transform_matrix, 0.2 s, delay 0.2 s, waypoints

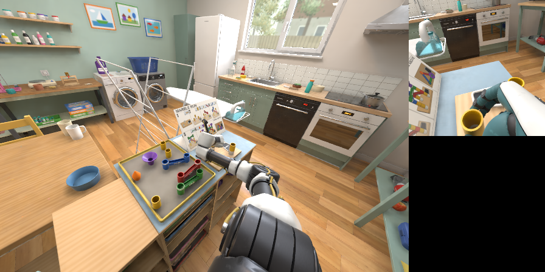R 390 -740 897, 51 -45 -73, -65 -76 1, 30, tips 15 24 124, 24 68 126, 6 69 125, -10 42 56, -22 42 51. Base. Head -57 31. Camera 74 -82 1419, 42 -72 -56, -84 -54 6
matrix: 0.559 -0.650 0.515 0.390 -0.470 -0.760 -0.449 -0.740 0.683 0.009 -0.730 0.897; gripper: 0.030; thumb: 0.015 0.024 0.124; index: 0.024 0.068 0.126; middle: 0.006 0.069 0.125; ring: -0.010 0.042 0.056; little: -0.022 0.042 0.051
base: 0.000 0.000 0.000
head: -1.001 0.549

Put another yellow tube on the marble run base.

matrix: 0.558 -0.650 0.515 0.390 -0.470 -0.760 -0.449 -0.740 0.684 0.008 -0.730 0.887; gripper: 0.015; thumb: 0.017 0.037 0.121; index: 0.023 0.061 0.123; middle: 0.006 0.061 0.123; ring: -0.011 0.042 0.056; little: -0.021 0.042 0.051
base: 0.000 0.001 0.000
head: -0.992 0.549
